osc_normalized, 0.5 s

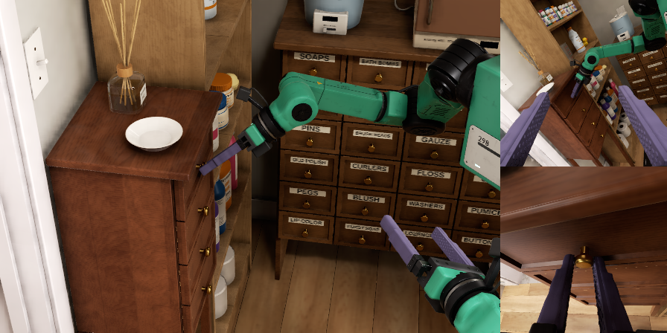R 420 -512 20, 72 -36 -59, -65 -65 -40, 21. L 429 58 254, -32 -95 -7, -85 32 -43, 80. Camera 1131 664 1016, -46 -67 -59, -82 57 0

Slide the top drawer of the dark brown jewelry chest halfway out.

[-0.255, 0.251, 0.001, 0.000, 0.000, 0.000, 1.00, -0.003, 0.000, 0.001, 0.000, 0.000, 0.000, -1.00]
